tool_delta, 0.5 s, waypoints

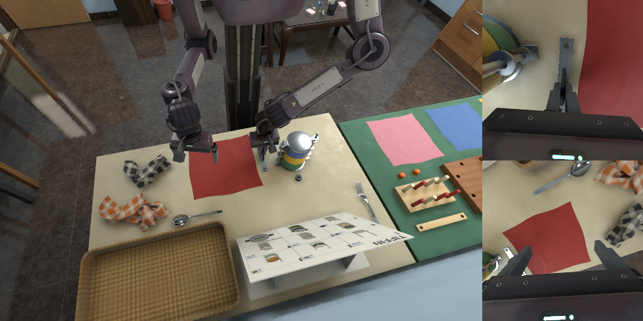R -139 640 385, 0 100 0, -100 0 9, 110. L 94 814 521, 0 100 -1, -99 0 -16, 8. Base. Camera 844, 1 86 51, 100 -1 0

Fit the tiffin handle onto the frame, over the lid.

R500500500 L500501501500500500492 B500500500
